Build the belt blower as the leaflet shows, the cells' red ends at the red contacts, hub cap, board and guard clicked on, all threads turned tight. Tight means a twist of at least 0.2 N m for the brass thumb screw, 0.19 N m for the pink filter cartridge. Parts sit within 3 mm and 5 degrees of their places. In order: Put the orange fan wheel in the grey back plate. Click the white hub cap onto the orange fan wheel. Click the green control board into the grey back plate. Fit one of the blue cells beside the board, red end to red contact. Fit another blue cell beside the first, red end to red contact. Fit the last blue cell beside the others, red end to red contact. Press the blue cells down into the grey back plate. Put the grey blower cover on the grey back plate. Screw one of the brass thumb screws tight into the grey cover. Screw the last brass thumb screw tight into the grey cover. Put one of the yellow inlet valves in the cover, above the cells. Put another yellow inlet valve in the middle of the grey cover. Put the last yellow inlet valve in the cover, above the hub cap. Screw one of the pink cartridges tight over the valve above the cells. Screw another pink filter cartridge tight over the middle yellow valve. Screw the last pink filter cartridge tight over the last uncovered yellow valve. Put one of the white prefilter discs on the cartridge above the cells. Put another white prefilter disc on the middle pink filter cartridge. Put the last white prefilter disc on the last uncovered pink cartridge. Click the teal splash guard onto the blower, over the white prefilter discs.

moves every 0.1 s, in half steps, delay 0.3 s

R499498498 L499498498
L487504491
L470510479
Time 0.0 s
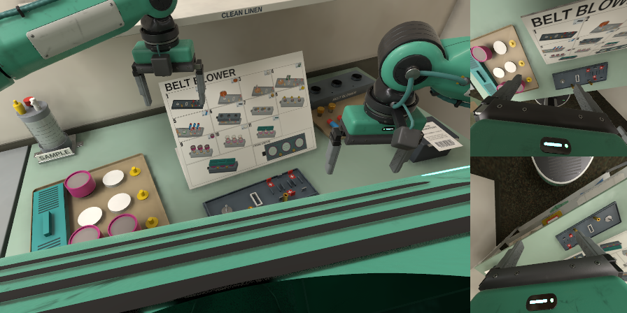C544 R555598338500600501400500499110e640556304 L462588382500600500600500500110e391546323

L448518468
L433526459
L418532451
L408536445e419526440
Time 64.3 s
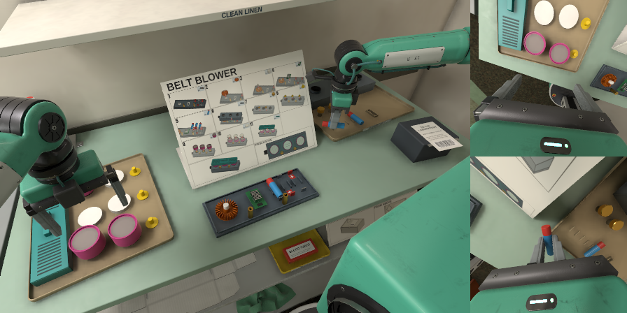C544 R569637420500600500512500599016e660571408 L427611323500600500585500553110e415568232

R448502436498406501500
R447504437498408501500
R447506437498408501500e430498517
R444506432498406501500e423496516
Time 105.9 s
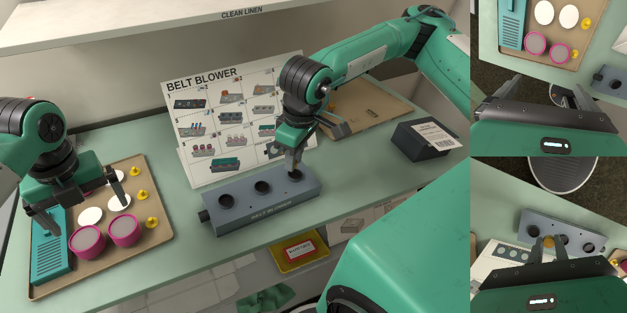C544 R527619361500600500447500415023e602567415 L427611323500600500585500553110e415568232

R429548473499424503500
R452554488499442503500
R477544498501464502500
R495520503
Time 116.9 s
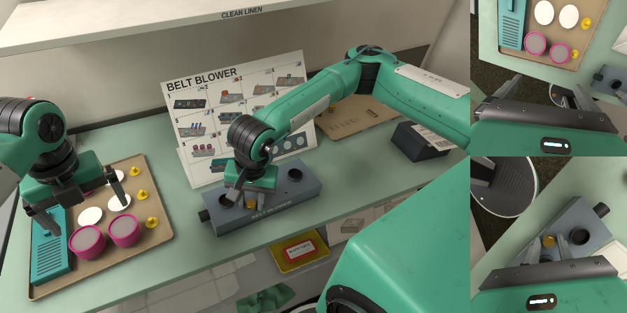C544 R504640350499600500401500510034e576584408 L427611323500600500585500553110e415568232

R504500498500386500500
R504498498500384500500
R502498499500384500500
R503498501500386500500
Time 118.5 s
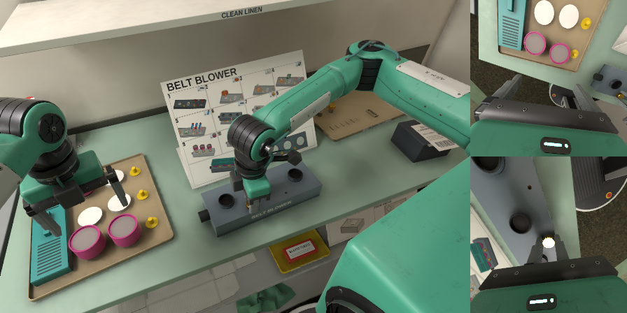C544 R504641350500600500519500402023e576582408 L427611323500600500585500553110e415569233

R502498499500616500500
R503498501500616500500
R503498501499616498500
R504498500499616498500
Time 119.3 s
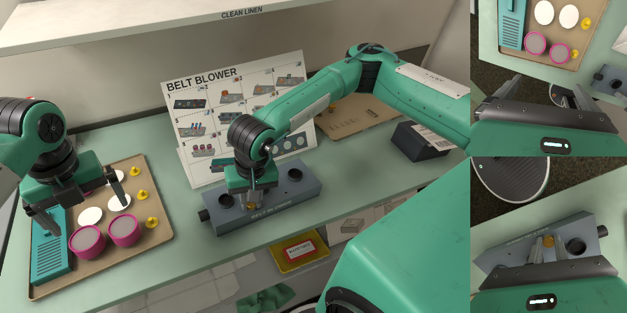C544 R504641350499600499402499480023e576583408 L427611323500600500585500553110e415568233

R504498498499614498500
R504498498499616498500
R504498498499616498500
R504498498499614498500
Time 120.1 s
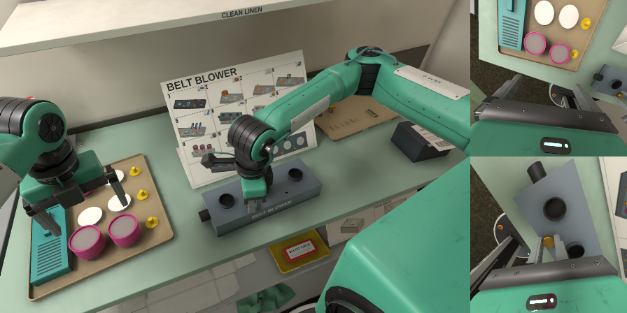C544 R504641350499600500500500600023e576585408 L427611323500600500585500553110e415568233

R504498498499614498500
R504498498499616498500
R503498496499616498500
R503498496499616498500
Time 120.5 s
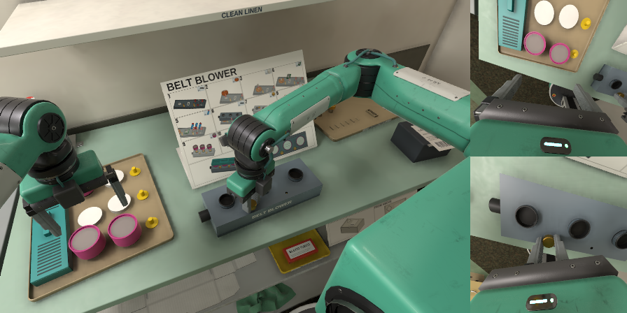C544 R504641350499600500574500568023e576587408 L427611323500600500585500553110e415568233

R501498497499616498500
R502498499499606498500
R502498499499568498500
R503498501499528498500
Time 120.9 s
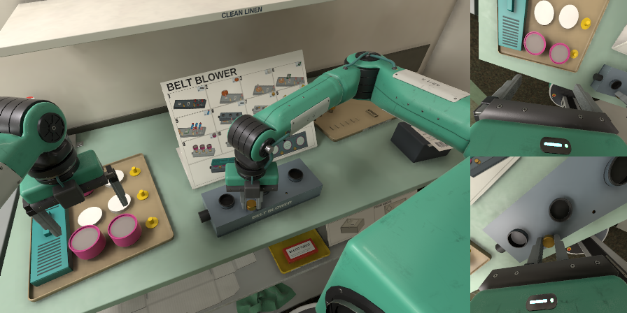C544 R504641350499600500600501490023e576588408 L427611323500600500585500553110e415568233

hold
hold
R504498498500454500511
R504498498500406500500
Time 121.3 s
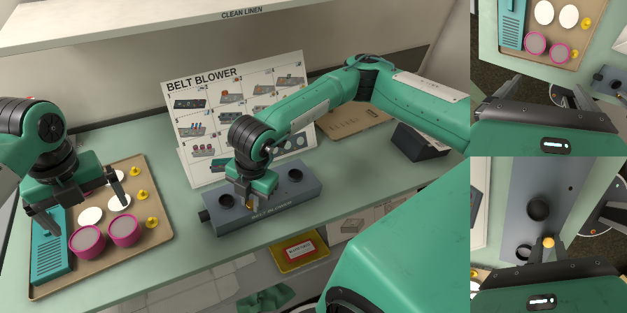C544 R504641350499600500582501443023e576590408 L427611323500600500585500553110e415568233

R502498499500384500500
R502498499500386500500
R502498499500386500500
R504496500500384500500
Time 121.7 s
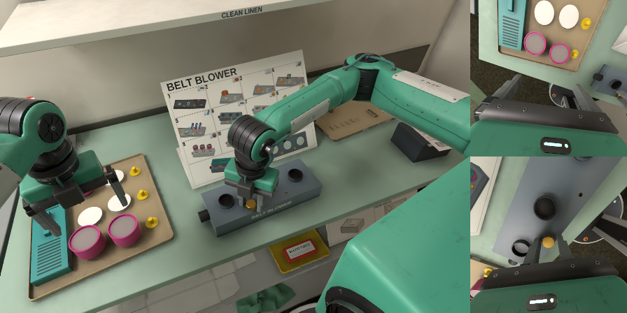C544 R504641350499600500596501471034e576589408 L427611323500600500585500553110e415568233

R504496500498386501500
R502498499499384503500
R502500499499384503500
R502498499501384502500
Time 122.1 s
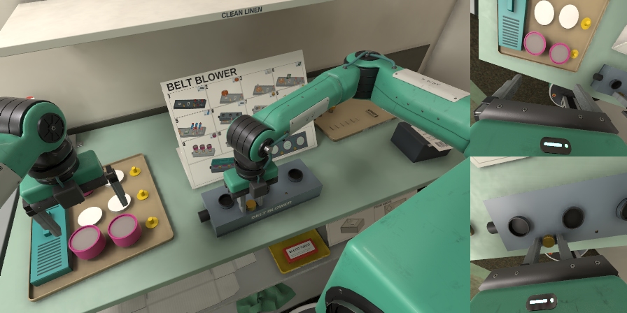C544 R504641350500600500591500542034e576587408 L427611323500600500585500553110e415568233

R502498499500384500500
R502498499500384500500
R502498499501386502500
R504498500499384503500
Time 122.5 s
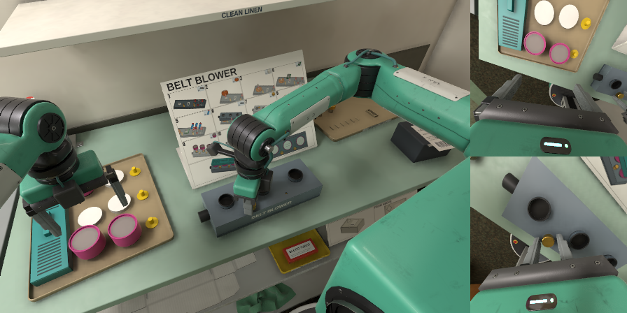C544 R504641350500600500520500598034e576586408 L427611323500600500585500553110e415568233

R504498500498384501500
R503498501500384500500
R502498499501384502500
R502498499501386502500e500492500
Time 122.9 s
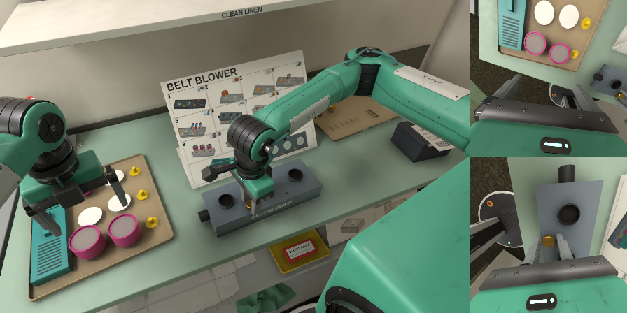C544 R504641350499600500449500586034e576585408 L427611323500600500585500553110e415568233

R502498499500384500500
R502498499500384500500
R504500498498384501500
R502498499498386501500
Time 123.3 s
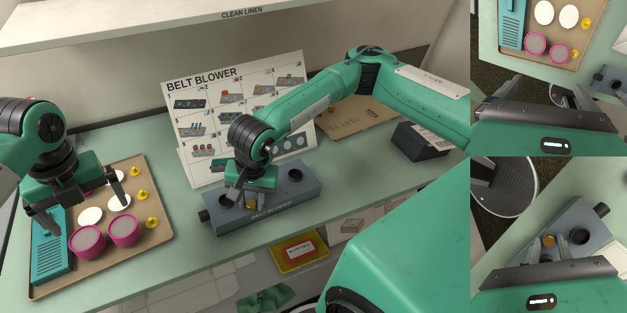C544 R504641350499600500402500520034e576584408 L427611323500600500585500553110e415568232

R502498499501384502500
R502498499501386502500
R504498500500384500500
R504500500500384500500
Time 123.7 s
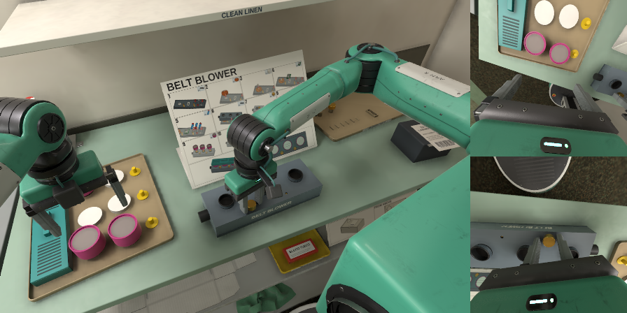C544 R504641350500600499426499432034e576583408 L427611323500600500585500553110e415567232

R502500499501386502500
R502498499501394502500
R502498499500430500500
hold
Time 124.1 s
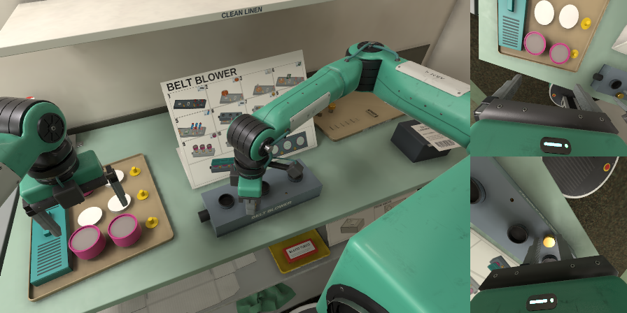C544 R504641350500600500501500400034e576582408 L427611323500600500585500553110e415567232

hold
R504498498500500500500
hold
R502498499500508500466
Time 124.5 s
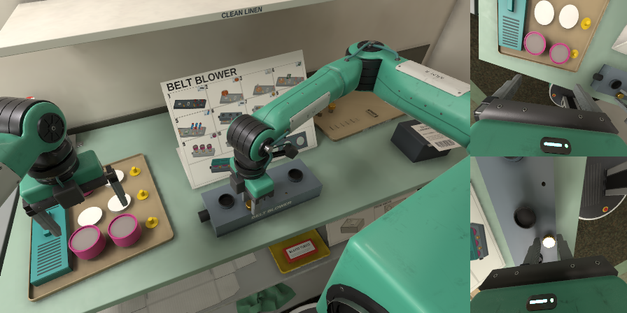C544 R504641350500600500549500413034e576582408 L427611323500600500585500553110e415567232

R503498501500546500500
R503498501500588500500
R504498500500610500500
R504498500500616500500
R502498499500616500500
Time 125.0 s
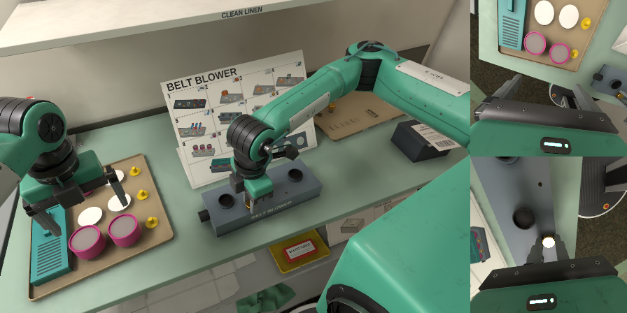C544 R504641350500600500538500408023e576582408 L427611323500600500585500553110e415567232

R502498499500614500500e497496499
R502498499499614498500
R503498501499616498500
R503498501501616497500
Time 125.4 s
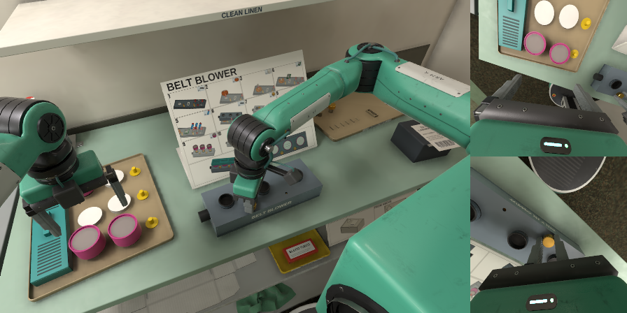C544 R504641350499600500459499409023e576583408 L427611323500600500585500553110e415567232

R504498500502614499500
R504498498502616499500
R504498498499616498500
R504498498499614498500
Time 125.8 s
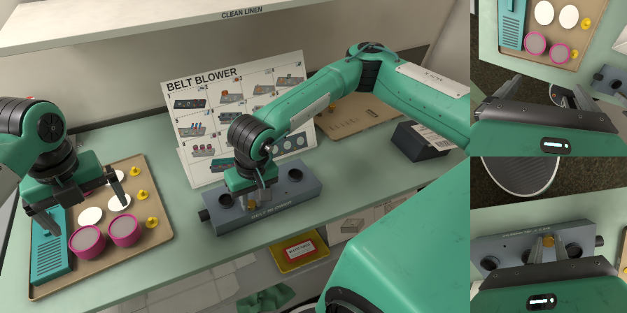C544 R504641350499600499409499459023e576583408 L427611323500600500585500553110e415568233

R504498498499616498500
R504498498499618498500
R504498498499616498500
R504498498499616498500
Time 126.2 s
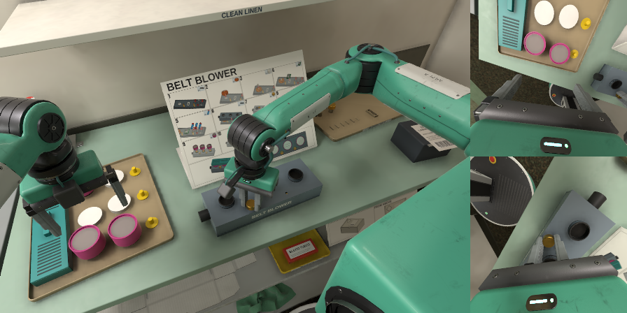C544 R504641350499600500413499549023e576584408 L427611323500600500585500553110e415568233

R504498498499614498500
R504498498499616498500
R504498498499616498500
R504498498499616498500
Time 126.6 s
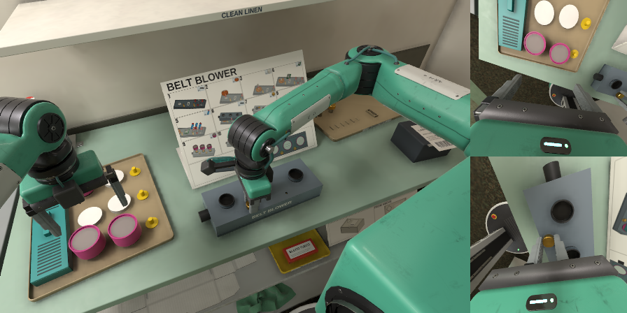C544 R504641350499600500478499598023e576585408 L427611323500600500585500553110e415568233

R504498498497616499500
R504498498497616499500
R502498499499616498500
R502498499499614498500e498520496
